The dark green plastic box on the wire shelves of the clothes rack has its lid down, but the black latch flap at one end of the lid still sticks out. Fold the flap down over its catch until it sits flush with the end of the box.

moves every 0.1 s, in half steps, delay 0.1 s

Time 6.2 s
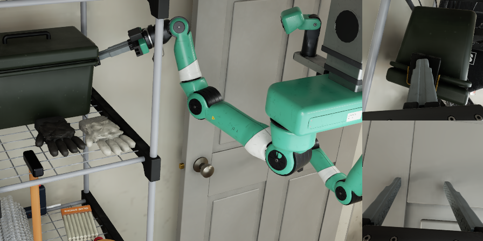C527 R606783747460554574412500452080e659762649 L446653642408537487526532409000e527680630

L490504493
hold
hold
L506498502
L519492504500500500540
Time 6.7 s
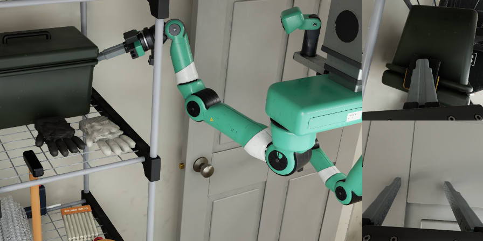C527 R606783747460554574412500452080e659762649 L444654641408537487526532409000e527681629

L540484510500500500540
L560474517500500500540
L580466522501500498540
L595460526500500500540
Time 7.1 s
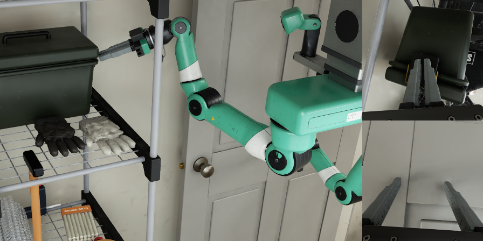C527 R606783747460554574412500452080e659762649 L451651643408537487526532409019e531680633

L597460524500500500540
L584466520500498500539
L561474515
L542484511
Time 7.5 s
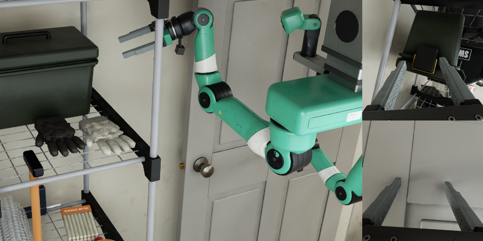C527 R606783747460554574412500452080e659762649 L467644647408537487526532409077e539676640

hold
L510496503
hold
hold
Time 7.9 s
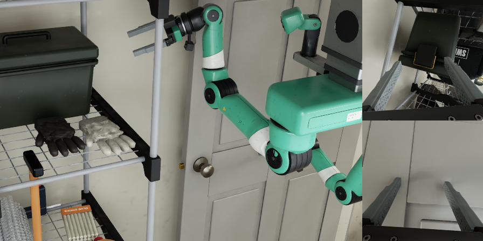C527 R606783747460554574412500452080e659762649 L471643648408537486526532409080e541675641

hold
hold
hold
hold
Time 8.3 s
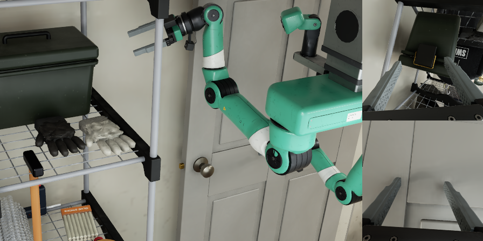C527 R606783747460554574412500452080e659762649 L471643648408537486526532409080e541675641

hold
hold
hold
hold
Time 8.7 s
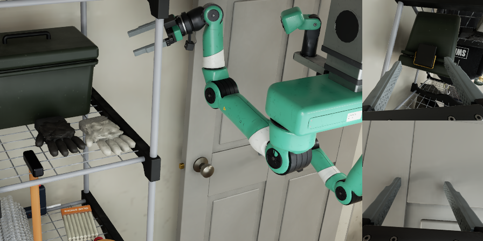C527 R606783747460554574412500452080e659762649 L471643648408537486526532409080e541675641

done
